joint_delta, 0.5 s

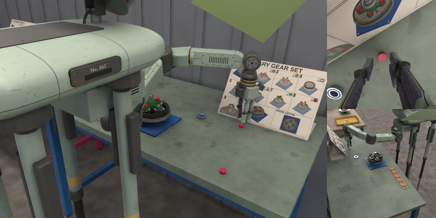R joints -22 106 90 90 74 91 -37, 727 -220 54, 0 1 -100, -51 -86 -1, 33. Torso joints 621. Base. Camera -328 -575 600, 72 54 -44, 60 -80 1

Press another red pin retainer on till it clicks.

R500499501501501498500500 B500500500
